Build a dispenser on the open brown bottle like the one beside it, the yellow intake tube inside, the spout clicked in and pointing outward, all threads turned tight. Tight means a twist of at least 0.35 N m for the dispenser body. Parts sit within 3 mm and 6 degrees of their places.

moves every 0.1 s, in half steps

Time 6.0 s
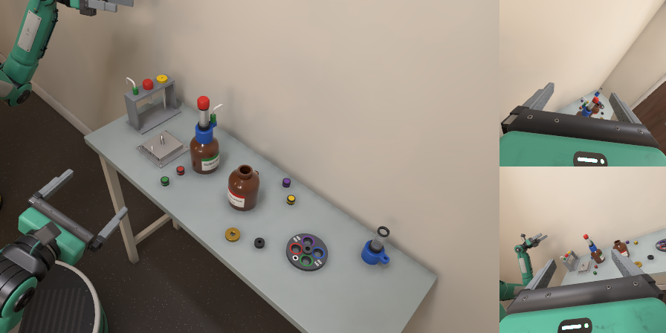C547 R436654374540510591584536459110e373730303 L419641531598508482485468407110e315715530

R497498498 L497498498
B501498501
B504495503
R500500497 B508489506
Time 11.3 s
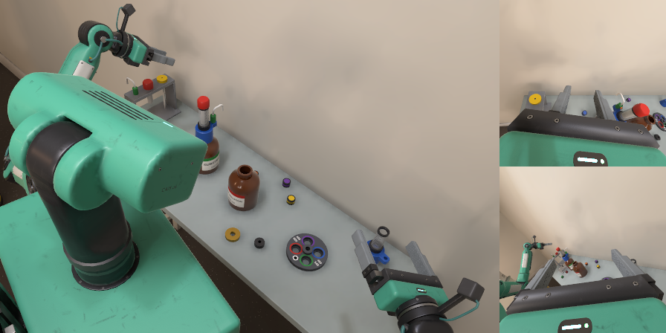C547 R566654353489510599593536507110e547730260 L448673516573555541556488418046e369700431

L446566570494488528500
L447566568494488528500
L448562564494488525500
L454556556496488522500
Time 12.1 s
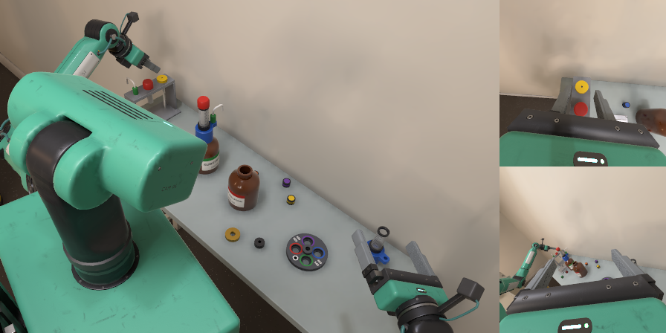C547 R566654353489510599593536507110e547730259 L432695538548575545568500427046e366689437

hold
hold
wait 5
L499494494
hold
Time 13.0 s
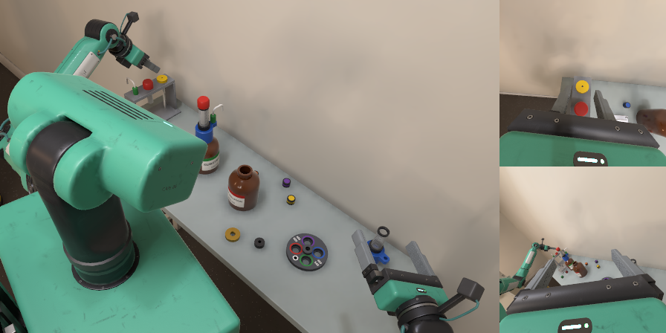C547 R566654353489510599593536507110e547730259 L431695538548575545568500427046e366689437

L499496494
hold
hold
L504508501
L511522506501500498500
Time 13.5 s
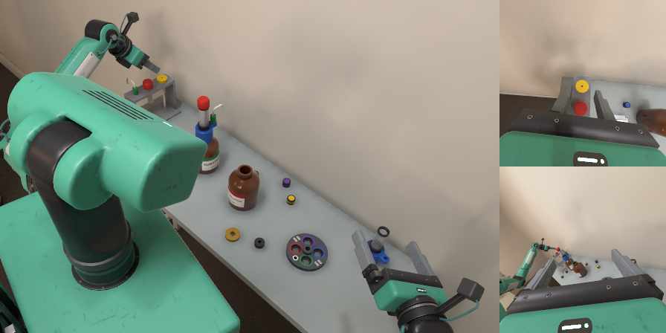C547 R566654353489510599593536507110e547730259 L432695538548575545568500427046e366689437

L517538510
L519546514
L519544514
L516534512
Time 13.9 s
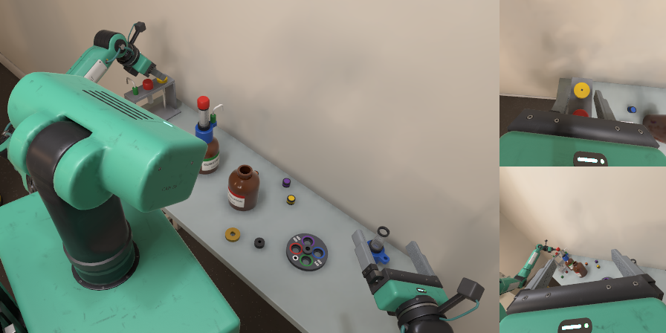C547 R566654353489510599593537507110e547730259 L436705541549575545568500427046e368691437

L511524508
L508516506
hold
L501500498
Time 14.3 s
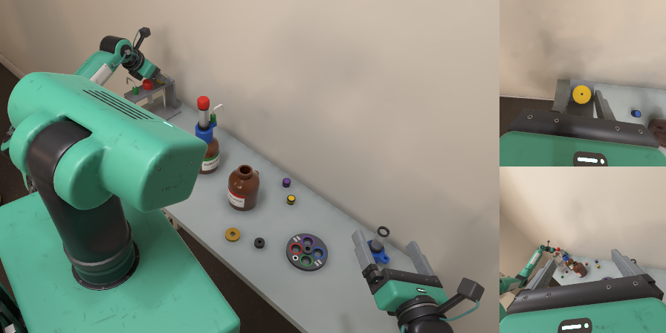C547 R566654353489510599593536507110e547730259 L438709543549575545568500427046e369691438

hold
L500498497500500500460
L500496497500500500460
L500496497500500500460
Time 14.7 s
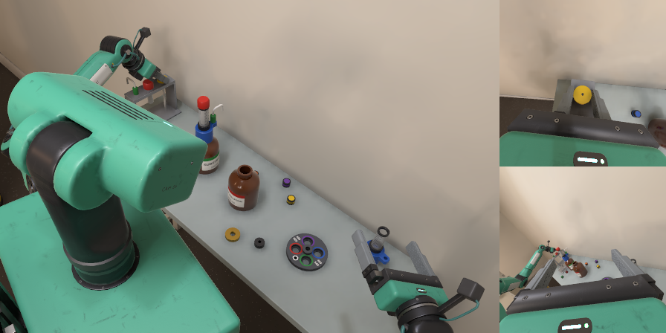C547 R566654353489510599593536507110e547730259 L438709543549575545568500427034e369691438

L500496497500500500490
L500496497500500500490
L500496497500500500490
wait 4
L500482497
L500464497
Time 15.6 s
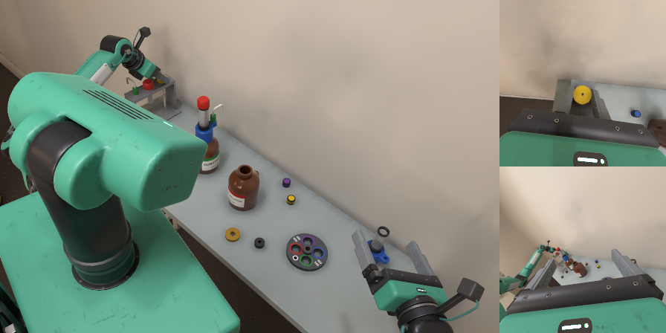C547 R566654353489510599593536507110e547730259 L438708543549575545568500427034e369690439

L500436497
L500412497
L501398496
L500396497
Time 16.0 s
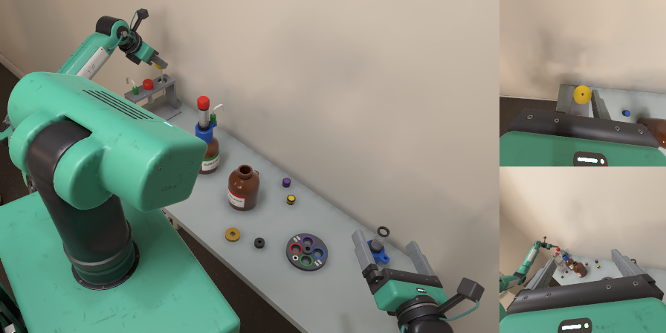C547 R566654353489510599593536507110e547730259 L438692543548575545568500427034e368683442

L500406497
L499418494501502498500
L502436477501504498500
L508452456500506500500
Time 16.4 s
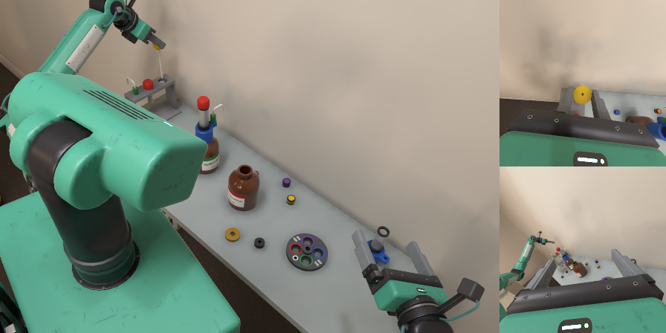C547 R566654353489510599593537507110e547730259 L438675541549575545567500426034e368676446

L513466425500510500500
L518472401500514500500
L525478389500516500500
L529480387500518500500
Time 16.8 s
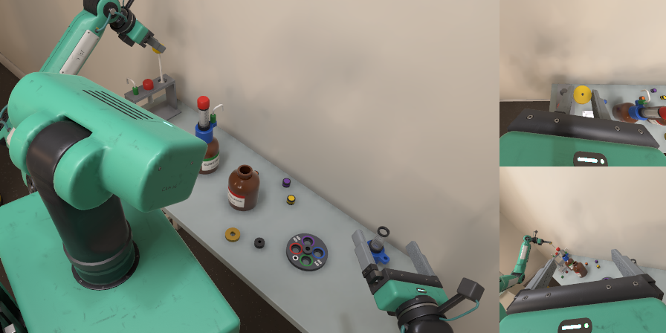C547 R566654353489510599593536507110e547730259 L442669523553575541561500420034e367683441

L535484389498518499500
L542488389497518500500
L548490391499518502500
L554492393500520500500
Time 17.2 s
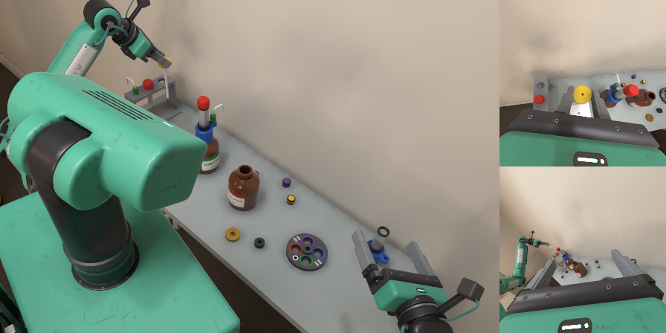C547 R566654353489510599593536507110e547730259 L450666500557575534550501414034e367688438

L562496396498520499500
L568498401498520499500
L573502405498520499500
L576504410498520499500
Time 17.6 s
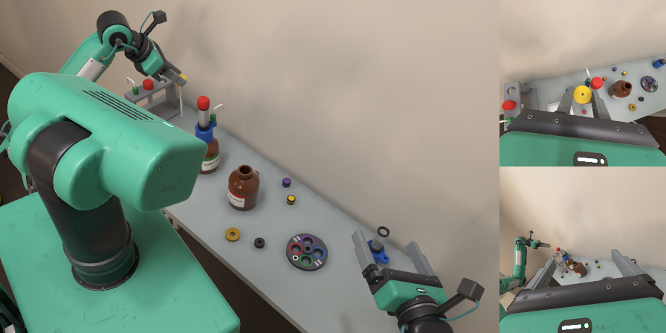C547 R566654353489510599593536507110e547730260 L463666480561575525538500408034e368688439

L581506413500520500500
L586508417500520500500
L590512422500518497500
L589512429500518497500
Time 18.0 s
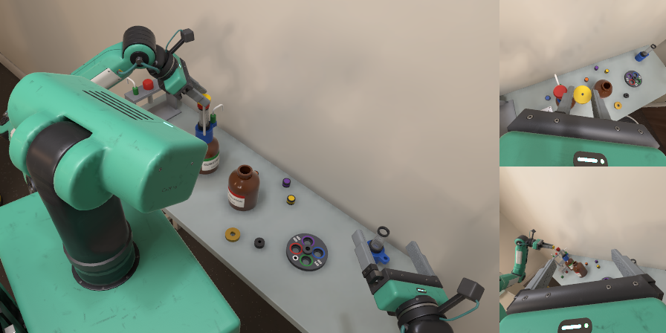C547 R566654353489510599593536507110e547730260 L481669463564575517526501403034e369679445

L580512439498516499500
L568510451498514499500
L561510458500512497500e501352533
L549508467501510498500
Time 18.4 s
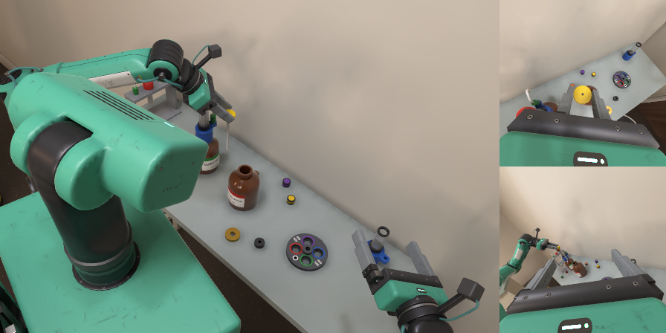C547 R566654353489510599593537507110e547730260 L496672453565575511516500401034e371655454

L538506476500508500500
L533504479498506499500
L533506479498506499500
L534508481500506500500
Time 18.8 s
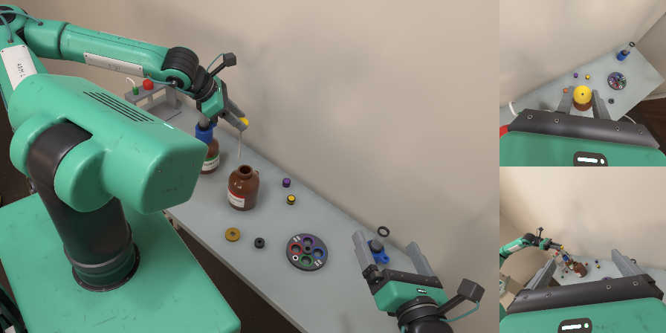C547 R566654353489510599593536507110e548730260 L504673448566575507511500401034e376621455

L534506481501506498500
L533506479501506498500
L521502485
hold
